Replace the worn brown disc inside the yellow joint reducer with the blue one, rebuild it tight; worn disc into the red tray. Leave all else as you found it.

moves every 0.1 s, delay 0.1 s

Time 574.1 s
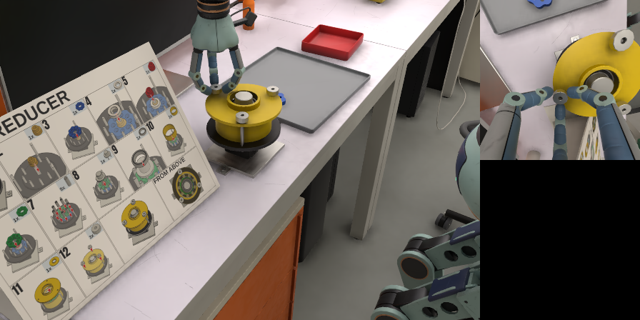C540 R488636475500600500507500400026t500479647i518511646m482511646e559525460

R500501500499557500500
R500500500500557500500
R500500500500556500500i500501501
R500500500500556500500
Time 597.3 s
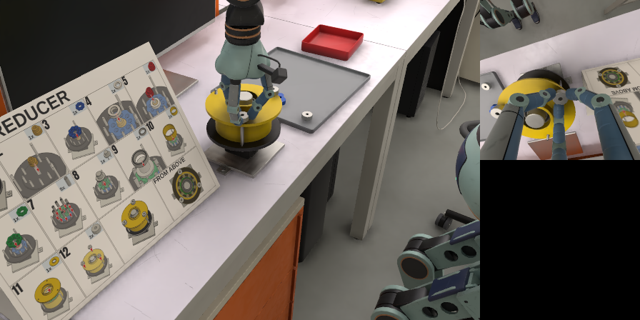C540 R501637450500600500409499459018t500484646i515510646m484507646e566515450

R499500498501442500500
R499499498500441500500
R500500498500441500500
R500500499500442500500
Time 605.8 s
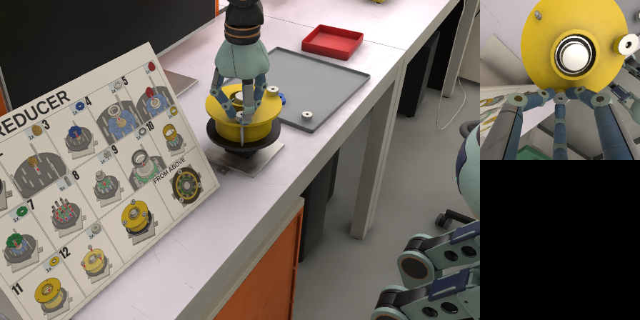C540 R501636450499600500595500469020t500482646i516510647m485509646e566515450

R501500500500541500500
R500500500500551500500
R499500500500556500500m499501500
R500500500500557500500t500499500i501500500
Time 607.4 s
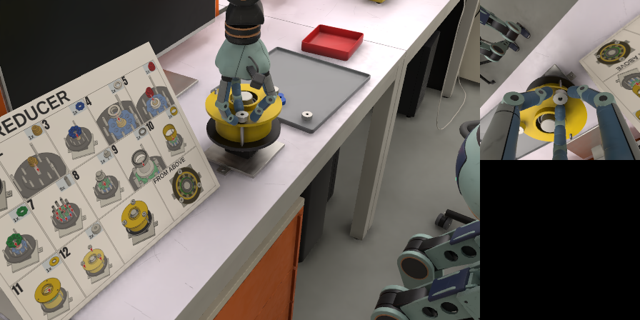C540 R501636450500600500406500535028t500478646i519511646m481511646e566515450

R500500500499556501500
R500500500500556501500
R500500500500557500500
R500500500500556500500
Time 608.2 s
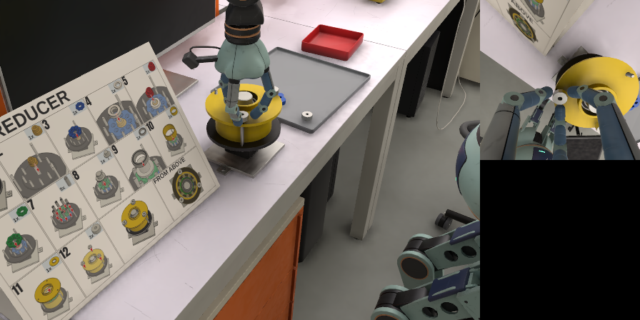C540 R501636450500600500543500590028t500478646i519511646m481511646e566515450

R500500500500517501500
hold
R500500500500501500500
hold
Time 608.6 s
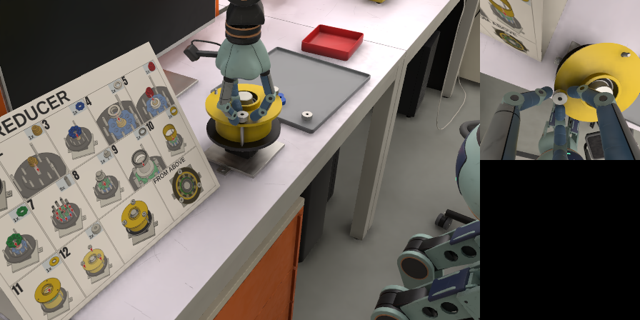C540 R501636450499600500562500579028t500478646i519511646m481511646e566515450

hold
R500499500500499500500t500504500i496498500m503498500
R500499500500498500500
R500500500500495500500i496498500m503498500
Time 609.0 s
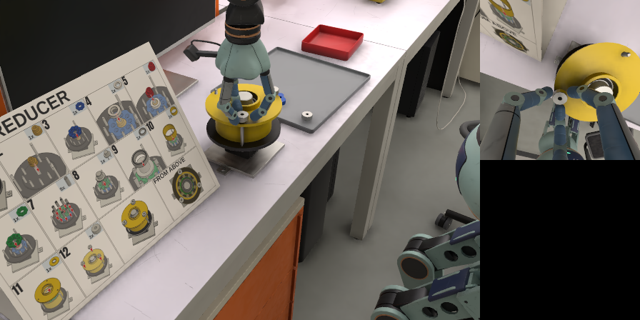C540 R501636450500600500561500579025t500480646i518510646m482511646e566515450

R500501500500491500500t500499500i498499500m504498500
R500500500500481500500i501500500m504498500
R500500500500471500500t500502499i497498498m502499499
R500500500500459500500t500507498i491494496m508496496
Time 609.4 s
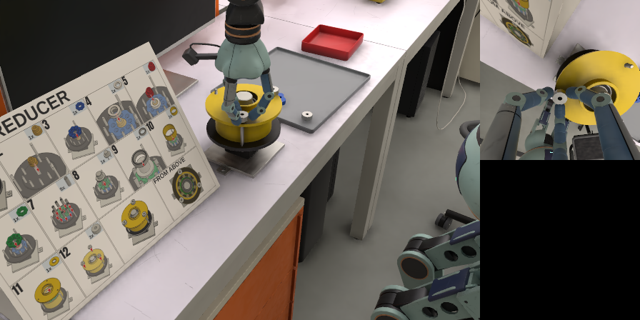C540 R501636450500600500543500590023t500480646i517510647m484509647e566515450

R499500500500449500500t500512495i485491492m514493492
R499500500500445500500t500512495i484490491m516492491
R500500500500445500500m516493491
R500499500500443500500
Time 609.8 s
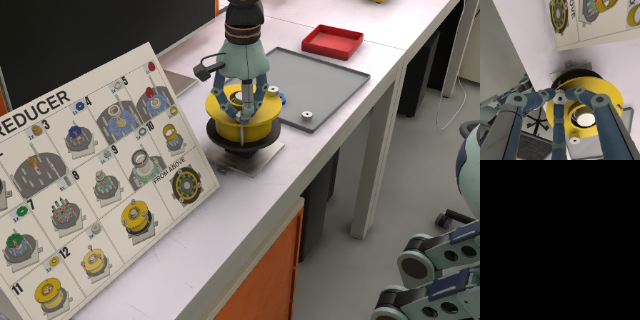C540 R501636450500600500470500595018t500483645i514510646m484506646e566515450

R500499500500443500500m517495491
R500500500500444500500i486489491
R500500500500445500500
R500499500501444500500
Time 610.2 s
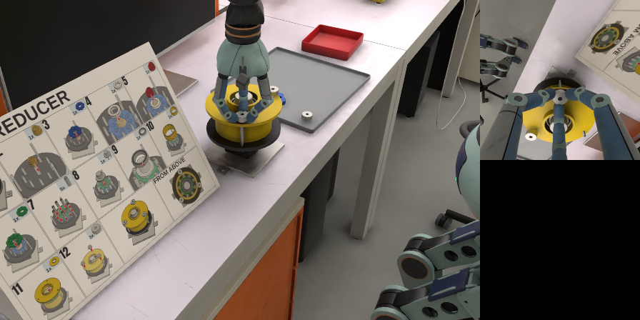C540 R501636450500600499409500541018t500483645i514510646m485507646e566515450

R500499500501444500500
R500499499500444500500
R500499499500444500500
R500500500500443500500
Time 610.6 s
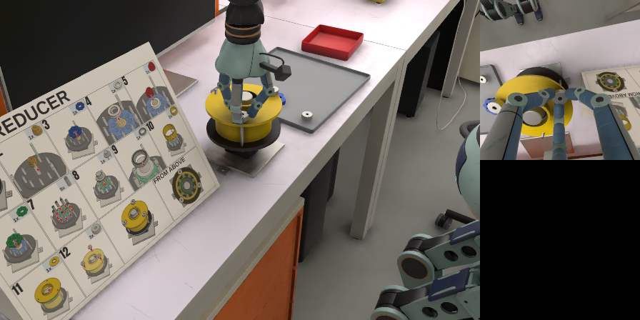C540 R501636450500600499408499460018t500483646i514510646m485507646e566515450

R500500499501444500500m517496492
R500499499501445500500
R500499500500444500500
R500500500500443500500
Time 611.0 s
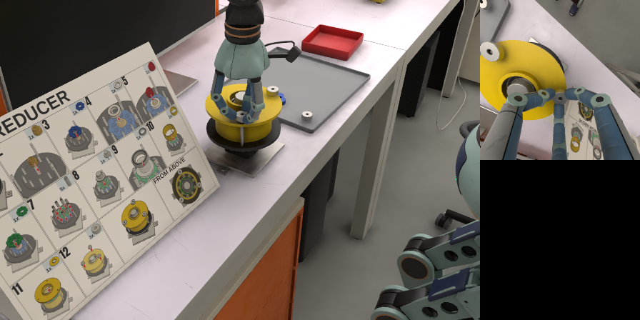C540 R501636450500600500469500405018t500483646i515509646m485507646e566515450

R501499500501444500500
R501499500501444500500
R501500500500445500500
R501500500500444500500
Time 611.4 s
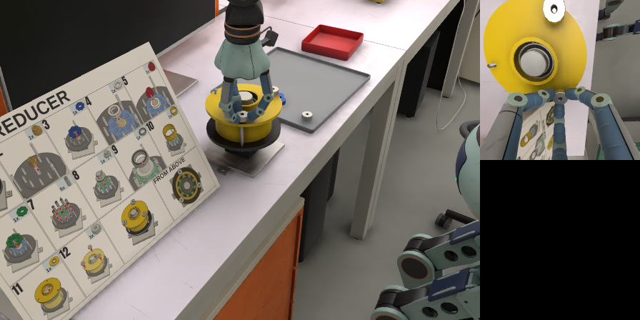C540 R501636450500600500551500414018t500483646i515509646m485507646e566515450

R501499500500446500500
R501499500500456500500
R500500500500468500500
R500500500500482500500
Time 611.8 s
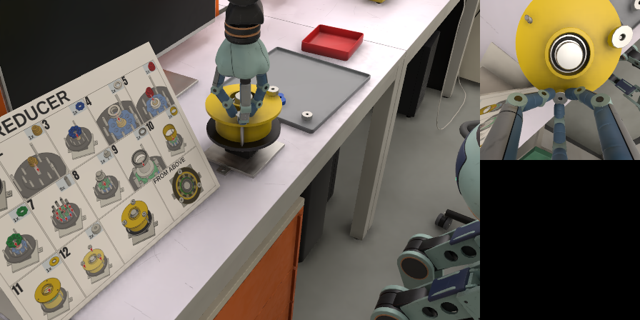C540 R501636450500600499595500468018t500483646i515509646m485507646e566515450

Rt500509496i487491493m514498494
Rt500507497i490492495m512499495
hold
Rt500505498i492494496m509499497
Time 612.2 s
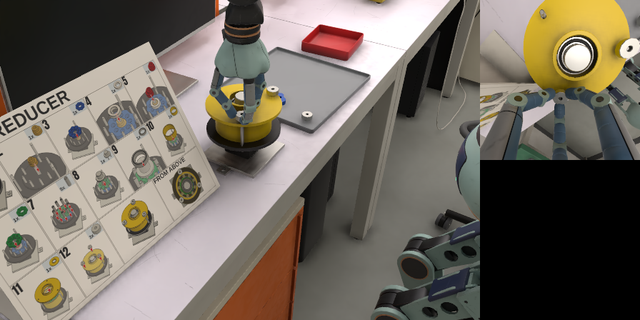C540 R501636450500600499597500478018t500483646i515509646m485508646e566515450

R501500501500503500500t500502499i497498498m503499499
R501500501500508500500t500499500i500501500m499500500
R500500500500518500500t500497500i502502500m497501500
R500500500500529500500
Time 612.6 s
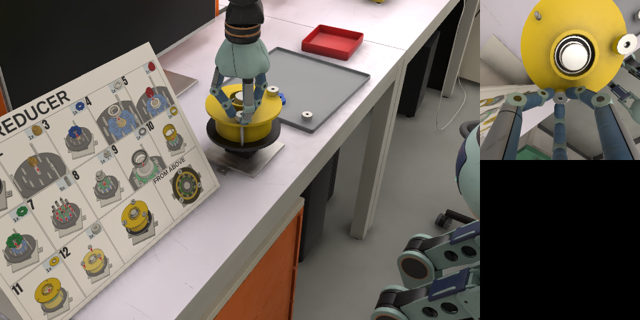C540 R501636450500600499595500469021t500481646i516510646m484508646e566515450

R500500500500541500500
R500500500500551500500
R500500500500556500500i501500500m499501500
R500500500500556500500t500499500
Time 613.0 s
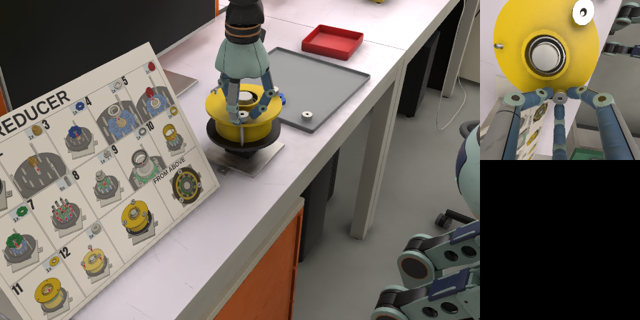C540 R501636450500600500556500417025t500479646i517511646m482509646e566515450

R500500500500556500500m499502500
R500500500499556500500i501500500
R500500500499556500500
R500500500500557500500t500499500
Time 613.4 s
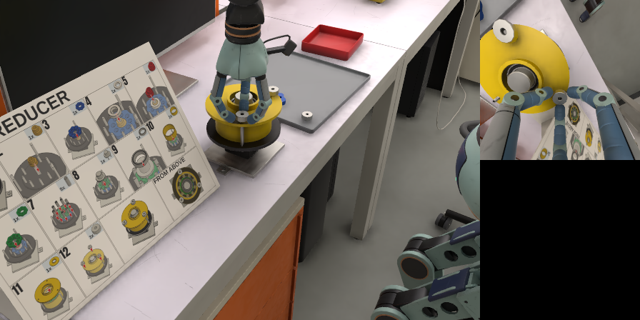C540 R501636450499600500476499403027t500479646i519511646m481511646e566515450

R500500500500556500500
R500500500500557500500
R500500500499556500500
R500500500499556500500
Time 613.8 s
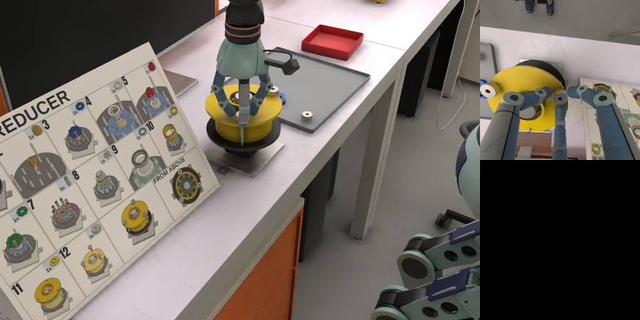C540 R501636450500600500412500453028t500478646i519511646m481511646e566515450

R500500500500557500500
R500500500500557500500
R500500500500556500500
R500500500500556500500
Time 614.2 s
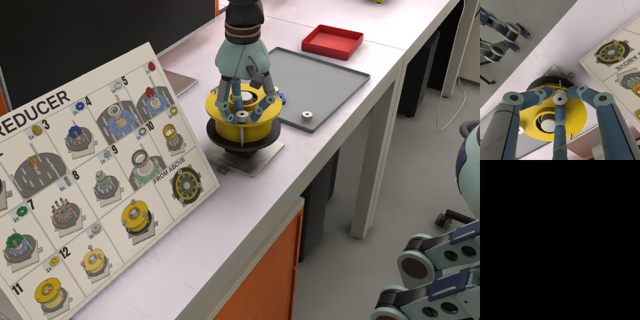C540 R501636450500600500411500545028t500478646i519511646m481511646e566515450

R500500500500556500500
R500500500500556501500
R500500500500555501500
R500500500499556500500
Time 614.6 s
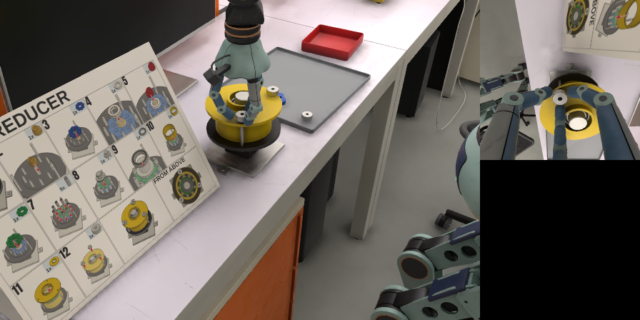C540 R501636450500600500474500597028t500478646i519511646m481511646e566515450

R500500500499556500500
R500500500500554500500
R500500500500544500500
R500500500500533500500
